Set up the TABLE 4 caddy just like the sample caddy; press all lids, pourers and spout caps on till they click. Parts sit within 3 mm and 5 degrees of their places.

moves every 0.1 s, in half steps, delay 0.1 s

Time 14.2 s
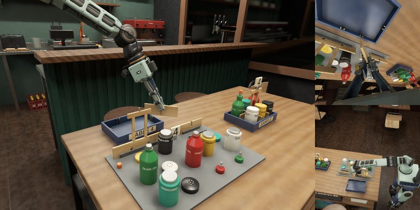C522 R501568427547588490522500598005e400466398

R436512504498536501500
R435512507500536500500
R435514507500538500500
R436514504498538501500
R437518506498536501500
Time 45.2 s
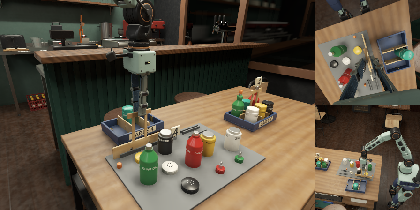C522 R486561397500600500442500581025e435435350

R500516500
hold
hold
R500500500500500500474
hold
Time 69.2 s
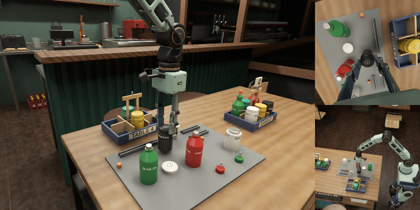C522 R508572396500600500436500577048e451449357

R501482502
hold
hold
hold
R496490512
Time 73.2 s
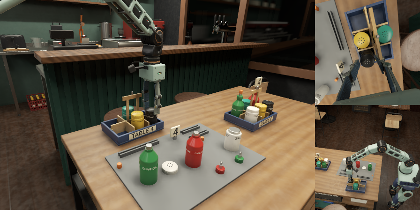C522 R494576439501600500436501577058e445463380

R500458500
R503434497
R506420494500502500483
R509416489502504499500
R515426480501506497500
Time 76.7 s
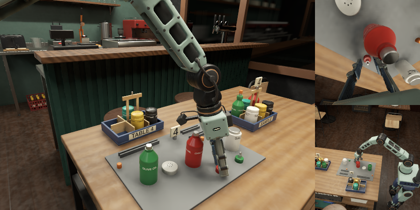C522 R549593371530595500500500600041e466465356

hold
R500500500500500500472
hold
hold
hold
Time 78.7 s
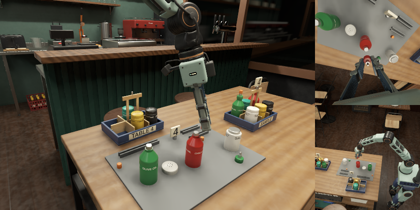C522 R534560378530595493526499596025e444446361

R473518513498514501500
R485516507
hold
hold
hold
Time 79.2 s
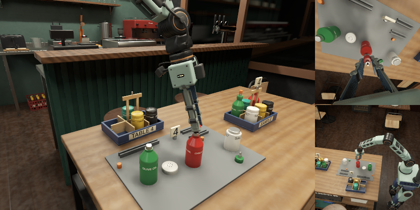C522 R529563380529595490534500594025e440446366

R502512499
R502524499501500502500
R502528499
R500524500
R498522501
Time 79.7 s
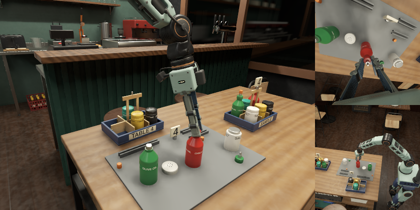C522 R530567380528595490534500594025e442448367

R498528501
R500528500
R500524500
R500512500
R500496500
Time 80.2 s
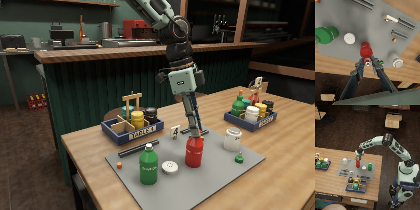C522 R530567380529595490534499594025e442449367

R500480500
R500466500
R500472500
R500490500
R500498500
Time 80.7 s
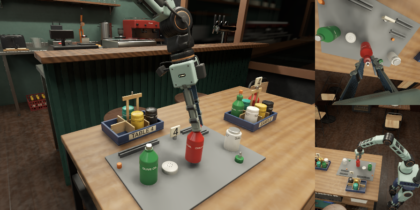C522 R530562380528595490534500594025e440446365

hold
hold
hold
R498510501
R497520499501500497500
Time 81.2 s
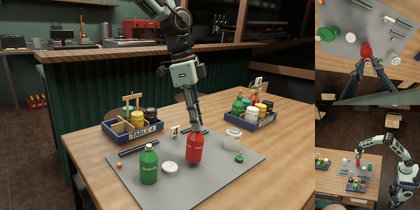C522 R530562380528595490534500594025e440446365

R497524499
R500518500
R500510500
R500504500500500500515
hold
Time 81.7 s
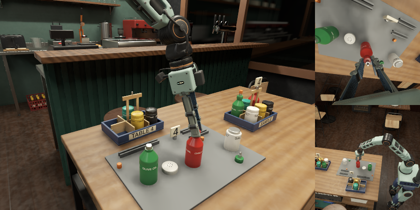C522 R529567380529595490534499594026e441448367

hold
hold
hold
hold
R500480500
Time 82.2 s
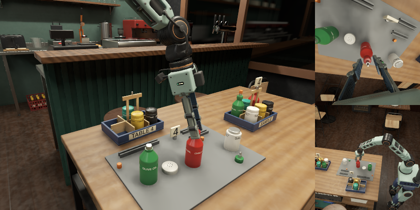C522 R529568380529595490534499594040e442448367

R501456502500502500496
R504432511500504500500
R509422522499506498492
R520434542499512496500
R525464557497516497500
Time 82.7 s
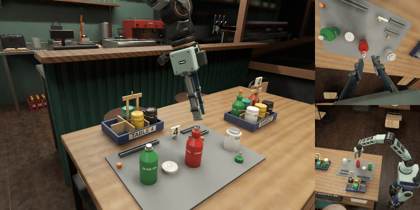C522 R531552384530595489538498593029e437444365

R528506565497518497500
R528538566497518497500
R527564561496518495500
R526580559498516494500
R523588556498516494500
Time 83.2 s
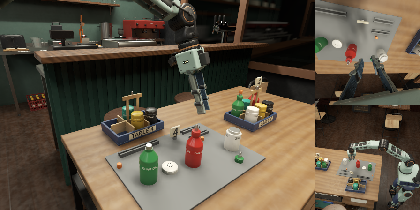C522 R538559401530594481553500585029e442458378

R523588551498516494500
R521590550499514496500
R519588544499510496500
R514574529501506497500
R509550516501504497500
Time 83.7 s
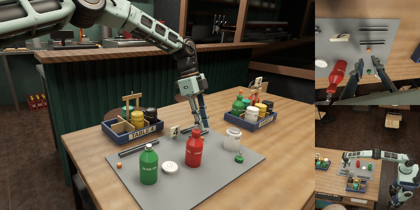C522 R543583414530592475563501577029e451486389

R504524507
hold
hold
hold
R500512500
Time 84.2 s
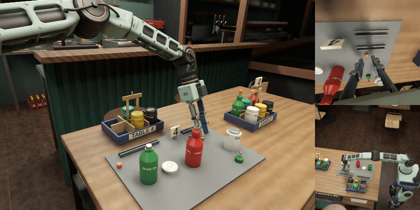C522 R544588415530592475564499576029e453493390

R500524500
R502528499
R503522501
R500514500
hold
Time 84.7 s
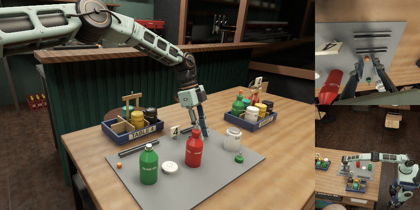C522 R544593415530592475564500577029e453496390

hold
R500500500500500500470
hold
R500500500
hold
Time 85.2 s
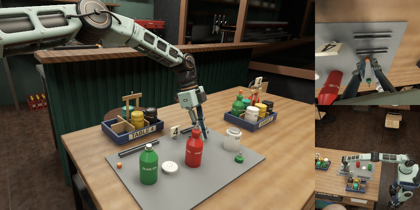C522 R544594415530592475564500577014e453497390

hold
hold
hold
hold
R498482494500498500500
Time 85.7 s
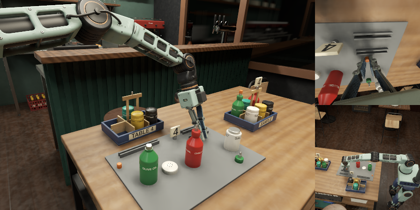C522 R544594415530592475564499577014e453497390

R494462487500492500500
R488440470500484500500
R481428456500476500500
R476422447500470500500
R474424441498468501500
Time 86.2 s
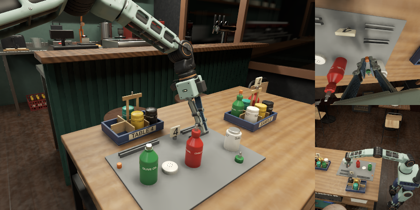C522 R541580408535592481552498585014e448479388

R473426437497466503500
R473428437497466503500
R473430439499468503500
R473436439501468502500
R477456442498468501500
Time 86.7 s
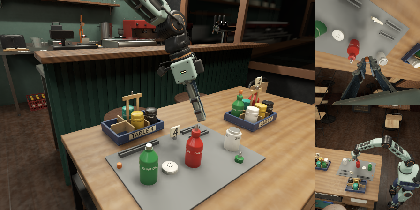C522 R534559391539592492522499598014e439450372

R479480450498472501500
R485500461498478501500
R489508472501484502500
R495506485
hold
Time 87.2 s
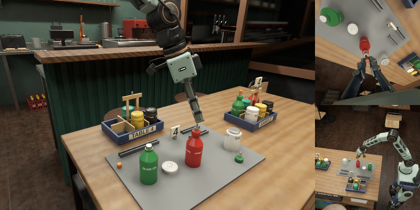C522 R529556380539592500501500600014e436439357

hold
hold
hold
R500514500499500498500
R501526502
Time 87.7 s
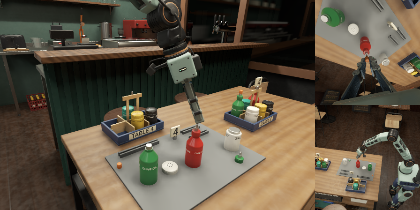C522 R530556380539592500501500600014e436439357

R501528502
R500524500
R499522498
R500528500
R500530500
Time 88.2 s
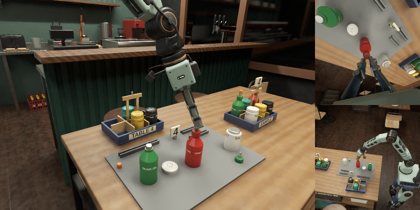C522 R530561380541591500501500600014e438441359

R500528500
R500516500
R500504500
R500486500
R500468500
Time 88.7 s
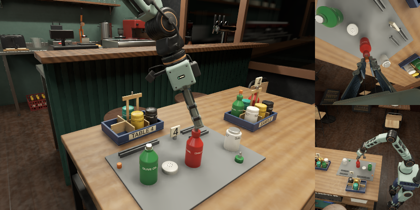C522 R529561380540592500501500600014e437440359

R502458499
R499466498
R500480500
hold
R500498500
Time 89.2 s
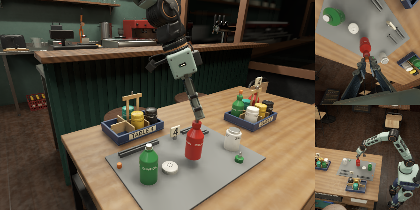C522 R529553380540592500501500600014e434438356

hold
R499496503
R491486511500498500500
R484472527500496500500
R472458549500492500500
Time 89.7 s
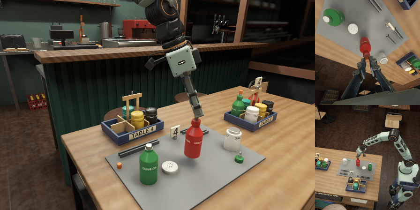C522 R528552382540592500500500600014e434437356

R462450570500490500500
R458452582500490500500
R458456588500490500500
R458458590500488500500
R461458587500488500500
